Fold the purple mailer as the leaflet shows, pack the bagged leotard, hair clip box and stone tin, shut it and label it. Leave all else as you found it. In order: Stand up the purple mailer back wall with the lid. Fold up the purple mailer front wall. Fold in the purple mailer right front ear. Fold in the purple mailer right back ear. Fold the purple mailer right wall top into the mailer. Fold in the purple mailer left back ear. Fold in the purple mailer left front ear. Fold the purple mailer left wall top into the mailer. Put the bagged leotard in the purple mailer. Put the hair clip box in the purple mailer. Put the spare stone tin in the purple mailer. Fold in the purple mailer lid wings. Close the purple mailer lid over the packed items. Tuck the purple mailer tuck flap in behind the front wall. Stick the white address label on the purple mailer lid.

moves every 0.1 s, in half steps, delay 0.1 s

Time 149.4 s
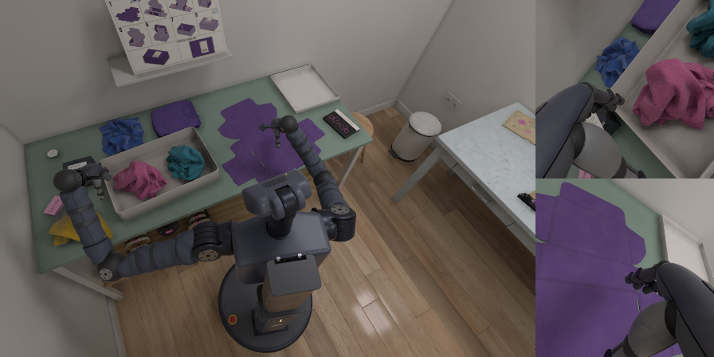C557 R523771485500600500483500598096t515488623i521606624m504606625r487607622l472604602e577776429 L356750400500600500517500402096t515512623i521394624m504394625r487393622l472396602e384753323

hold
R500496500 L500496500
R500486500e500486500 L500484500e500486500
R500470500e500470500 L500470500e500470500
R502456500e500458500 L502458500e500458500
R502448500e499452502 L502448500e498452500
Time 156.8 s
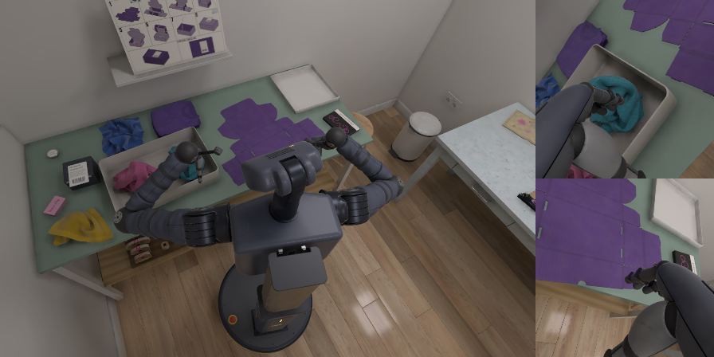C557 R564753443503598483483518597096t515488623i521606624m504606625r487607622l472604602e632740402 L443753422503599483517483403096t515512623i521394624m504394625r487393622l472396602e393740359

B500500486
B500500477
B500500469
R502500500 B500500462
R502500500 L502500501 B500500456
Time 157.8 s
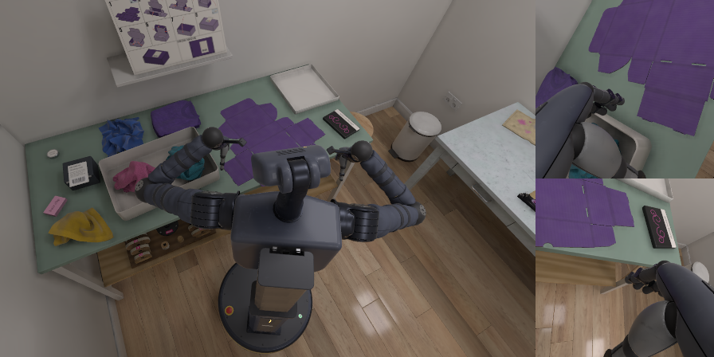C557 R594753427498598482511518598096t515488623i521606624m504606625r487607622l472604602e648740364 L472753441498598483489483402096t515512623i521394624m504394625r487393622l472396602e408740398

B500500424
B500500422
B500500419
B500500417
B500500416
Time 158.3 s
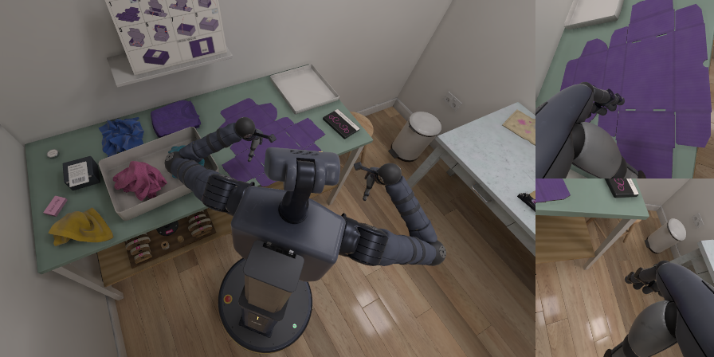C557 R618753401493598484539518590096t515488623i521606624m504606625r487607622l472604602e652740325 L506753450493598484461483410096t515512623i521394624m504394625r487393622l472396602e433740428

B500500417
B500500418
B500500419
B500500420
B500500423
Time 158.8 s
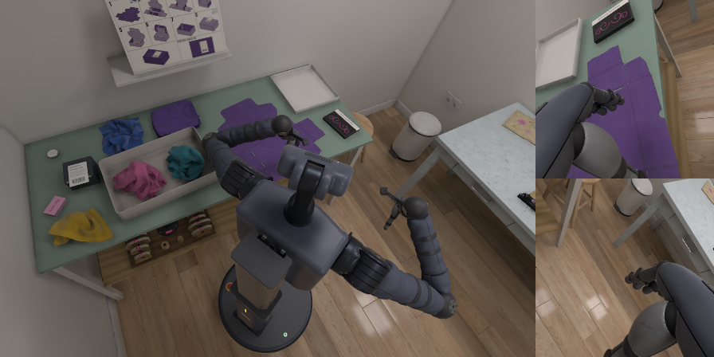C557 R635753368488598487565518574096t515488623i521606624m504606625r487607622l472604602e644740285 L543753449489598487435483426096t515512623i521394624m504394625r487393622l472396602e466740451

B500500427
B500500432
B500500437
B500500443
B500500448
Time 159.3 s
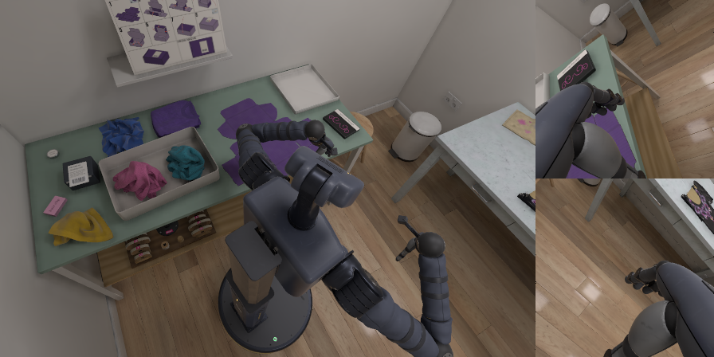C557 R640753337485598490582518555096t515488623i521606624m504606625r487607622l472604602e628740256 L573753440486598490418483445096t515512623i521394624m504394625r487393622l472396602e498740461

B500500455
B500500461
R500500502 B500500469
L498500500 B500500476
B500500485
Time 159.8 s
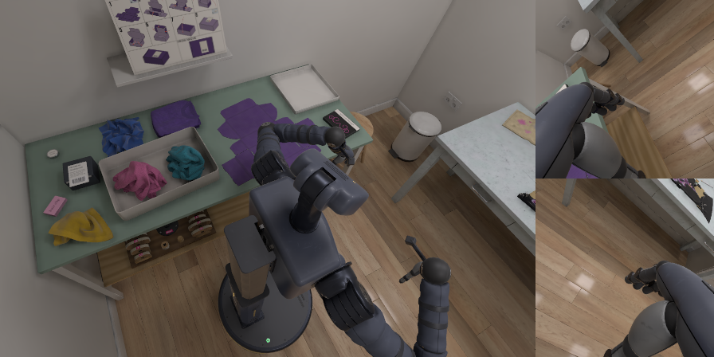C557 R640753319484598493589518542096t515488623i521606624m504606625r487607622l472604602e617740242 L588753430484598493411483458096t515512623i521394624m504394625r487393622l472396602e516740463

R499498502 L499500502 B500500492
B503500498
B511500500
B522500501
B533500500
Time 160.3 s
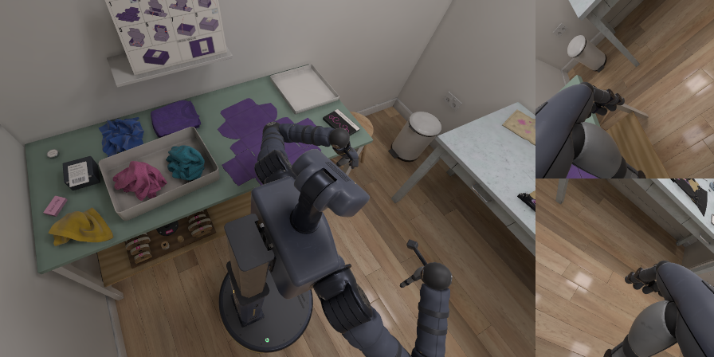C557 R642752318484599493590517540096t515488623i521606624m504606625r487607622l472604602e620740243 L592753430485599493410483460096t515512623i521394624m504394625r487393622l472396602e521740465

B542500500
L504502501 B551500500
B558500500
B562500500
B565500499
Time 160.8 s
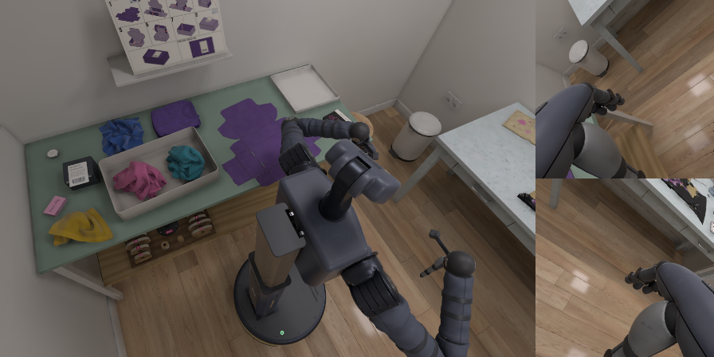C557 R669753330484598493590517540096t515488623i521606624m504606625r487607622l472604602e646740254 L620753442484599493410483460096t515512623i521394624m504394625r487393622l472396602e547740476

B567500499
B567500499
B564500500
B559500500
B553500500
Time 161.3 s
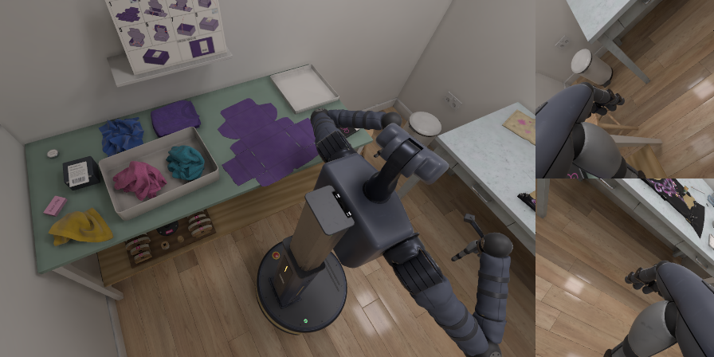C557 R699753343484598493590518540096t515488623i521606624m504606625r487607622l472604602e678740268 L650753455484598493410483460096t515512623i521394624m504394625r487393622l472396602e580740490

B545500500
B536500500
B527500500
B516500500
hold
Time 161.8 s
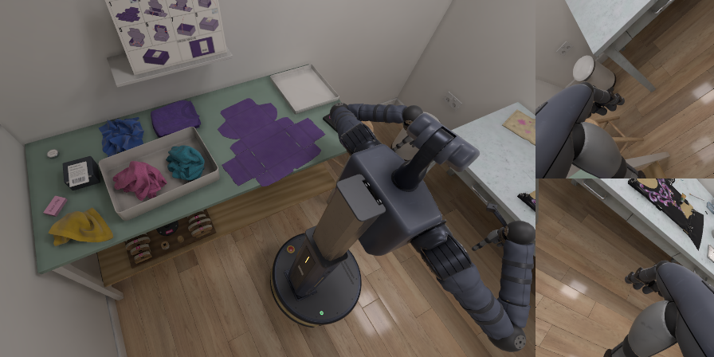C557 R718753352484598493590518540096t515488623i521606624m504606625r487607622l472604602e694740276 L669753464484598493410482460096t515512623i521394624m504394625r487393622l472396602e596740498

B500500504
B499500510
R500500500 B500500518
B500500525
L501502504 B500500531
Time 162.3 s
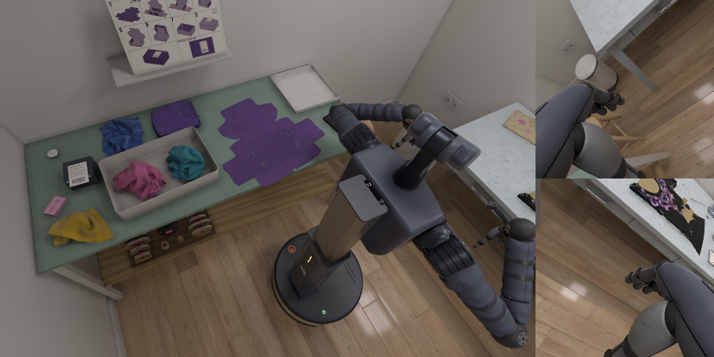C557 R719753356484598492589517543096t515488623i521606624m504606625r487607622l472604602e698740280 L665753466485599492411483457096t515512623i521394624m504394625r487393622l472396602e590740497

R499500502 B500500537
L496498499 B500500542
B500500548
B500500553
B500500559
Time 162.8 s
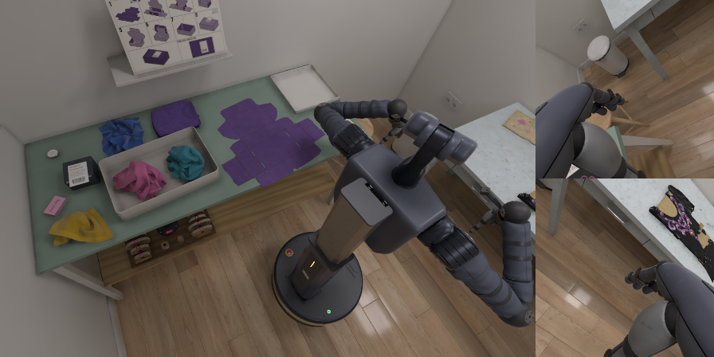C557 R719753375486598490581518556096t515488623i521606624m504606625r487607622l472604602e711741298 L649753475486599490419483444096t515512623i521394624m504394625r487393622l472396602e568740494

L498500500 B500500563
R498498500 B500500567
L498500500 B500500571
B500500575
B500500578
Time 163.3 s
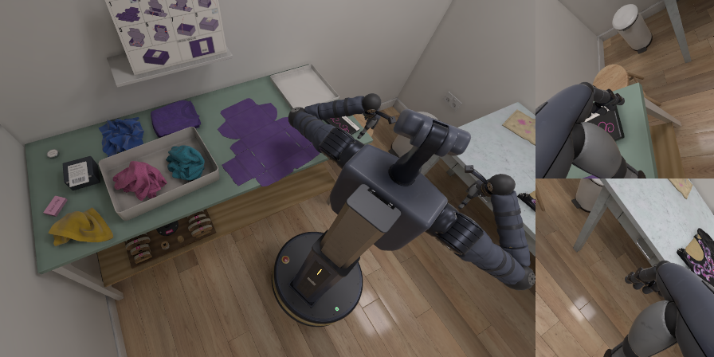C557 R713753404489598487564518575096t515488623i521606624m504606625r487607622l472604602e725741329 L620753484489598487436483425096t515512623i521394624m504394625r487393622l472396602e536740481

B500500580
B500500582
B500500584
B500500585
R498500500 B500500586
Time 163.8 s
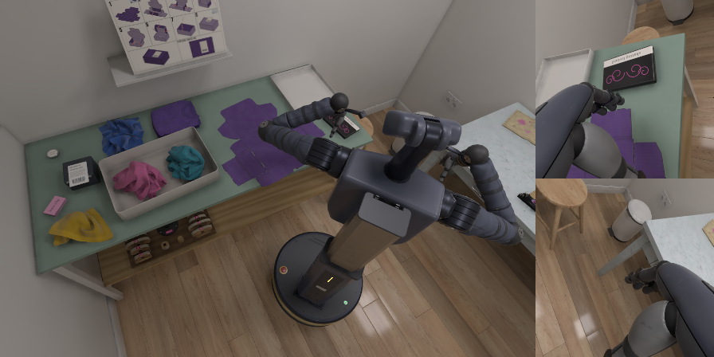C557 R696753437493598484538518591096t515488623i521606624m504606625r487607622l472604602e730741370 L583753485493598484461483409096t515512623i521394624m504394625r487393622l472396602e503740456

B500500586
B500500585
B500500583
B500500582
B500500580
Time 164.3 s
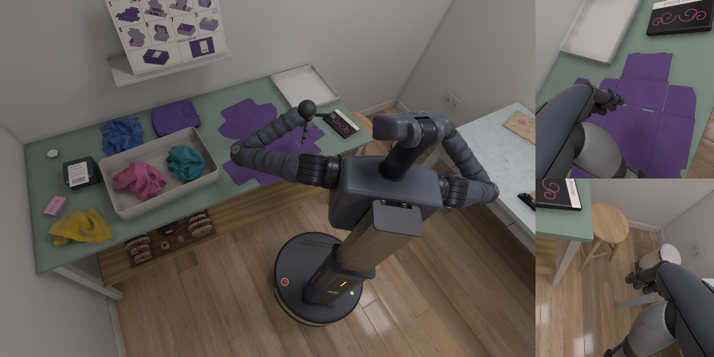C557 R668753464499598482508518598096t515488623i521606624m504606625r487607622l472604602e723741411 L546753473499598483492483402096t515512623i521394624m504394625r487393622l472396602e480740421

B500500577
B500500573
R502500500 B500500570
B500500566
B500500562
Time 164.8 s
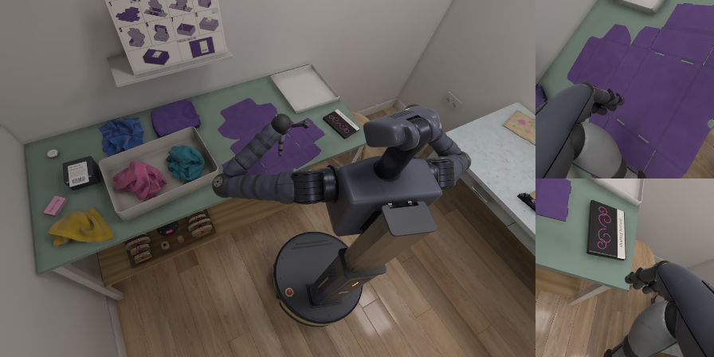C557 R638753479504598483480518596096t515488623i521606624m504606625r487607622l472604602e706741443 L519753454504599483520483403096t515512623i521394624m504394625r487393622l472396602e470740387

B500500557
B500500552
B500500546
R502500500 B500500540
B500500534
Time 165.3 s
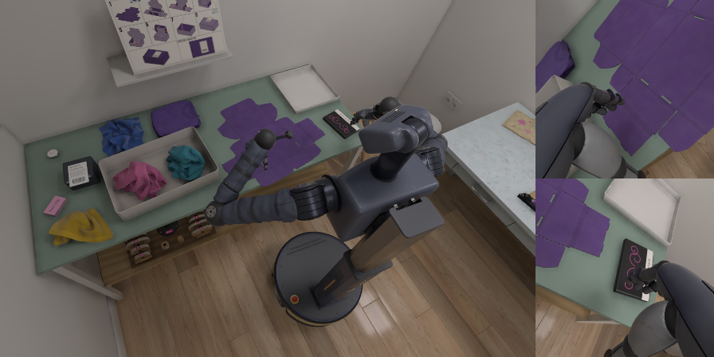C557 R615753485507598484462518591096t515488623i521606624m504606625r487607622l472604602e690741461 L503753436507599484538483409096t515512623i521394624m504394625r487393622l472396602e468740362

L502500501 B500500529
B500500522
R502500500 B500500515
L500498502 B500500508
hold
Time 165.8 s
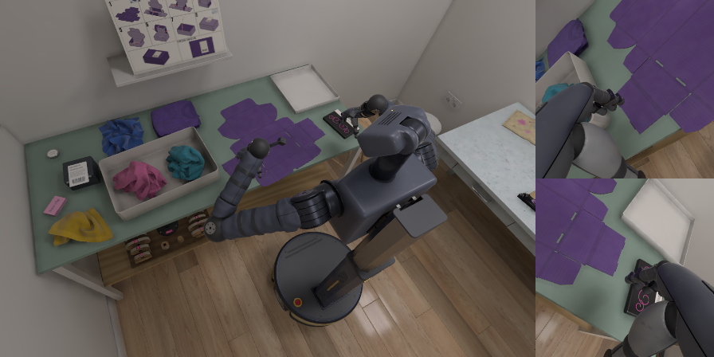C557 R605753486509598485454518587096t515488623i521606624m504606625r487607622l472604602e683741468 L497753428508599485546483413096t515512623i521394624m504394625r487393622l472396602e469740353

hold
hold
hold
R473516527500496500500e491490512 L487518524500496502500e495490503
R449532555502494501500e472498521 L477534549502494501500e496494511
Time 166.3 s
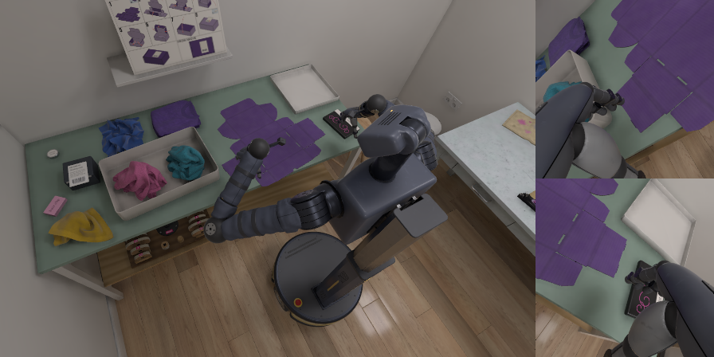C557 R603754487509598485453518586096t515488623i521606624m504606625r487607622l472604602e682740469 L496754430508599485547483414096t515512623i521394624m504394625r487393622l472396602e468739353

R438538570503494503500e455514519 L469542559502492501500
R436540569503494503500e448522516 L471542558502492501500
R436538567505492503500 L473540558505492503500
R437536564505492503500 L472540556505492503500
R437536566505492503500 L472540556504492501500
